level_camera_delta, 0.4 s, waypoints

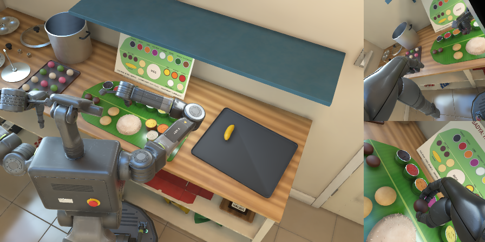R -230 1211 1023, 0 100 1, -5 -1 100, 27, tips 14 26 125, 24 68 125, 6 67 125, -10 41 59, -22 41 54. L -491 983 766, 0 100 0, -5 0 -100, 96, tips 15 12 123, 21 -106 124, 4 -106 125, -13 -107 122, -28 -104 102. Base. Camera 1307, 2 80 60, 100 -3 0

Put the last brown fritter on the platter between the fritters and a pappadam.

R404525532500509500485t502506499i499498500m500498500r500500500l501500501 L499500500 B500500500
